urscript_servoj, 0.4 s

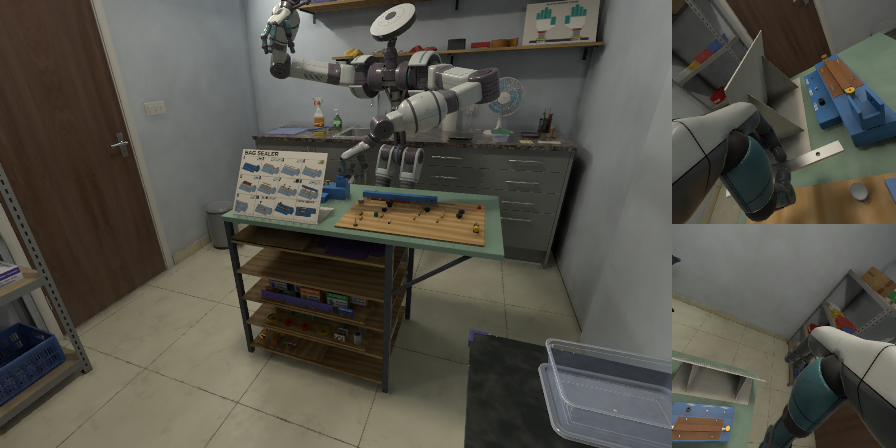R joints 114 47 -57 104 -104 107 -131, 650 -220 1494, 0 0 -100, 100 0 0, 119, tips 21 -14 152, 30 130 154, 6 130 155. L joints 98 55 -103 100 94 -35 -16, 700 200 968, 3 -2 -100, -57 82 -3, 2, tips 24 -40 134, 28 -70 136, 9 -55 82. Torso joints 542. Base. Camera 1834 1044 1395, -70 -58 -41, -63 78 -4
servoj([1.9855, 0.8256, -0.9900, 1.8141, -1.8186, 1.8611, -2.2790]) # right
rq_move(0) # right
set_thumb([0.021, -0.014, 0.152]) # right
set_index([0.030, 0.130, 0.154]) # right
set_middle([0.006, 0.130, 0.155]) # right
servoj([1.7040, 0.9678, -1.8047, 1.7382, 1.6335, -0.6084, -0.2845]) # left
rq_move(250) # left
set_thumb([0.024, -0.040, 0.134]) # left
set_index([0.028, -0.070, 0.136]) # left
set_middle([0.009, -0.055, 0.082]) # left
set_torso([0.542])
set_base([0.000, 0.000, 0.0000])

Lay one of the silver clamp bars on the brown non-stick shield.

servoj([1.9843, 0.8249, -0.9912, 1.8135, -1.8200, 1.8599, -2.2792]) # right
servoj([1.7108, 0.9060, -1.8018, 1.9079, 1.0335, -0.6866, 0.5660]) # left
rq_move(255) # left
set_thumb([0.026, -0.050, 0.129]) # left
set_index([0.029, -0.061, 0.131]) # left
set_middle([0.009, -0.055, 0.079]) # left
